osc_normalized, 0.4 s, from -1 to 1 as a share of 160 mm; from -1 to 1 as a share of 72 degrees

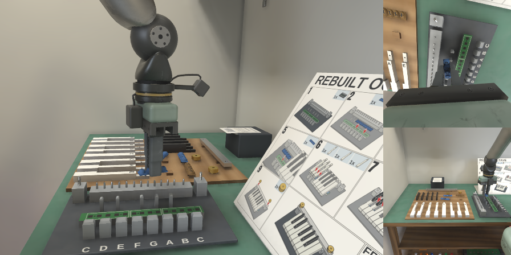R 131 -387 86, 1 0 -100, -97 -24 -1, 15. Base. Camera -345 -347 262, 95 -22 -21, -21 -98 4

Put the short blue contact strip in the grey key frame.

[-0.240, 0.077, -0.209, -0.004, 0.004, -0.164, 0.76, 0.000, 0.000, 0.000]
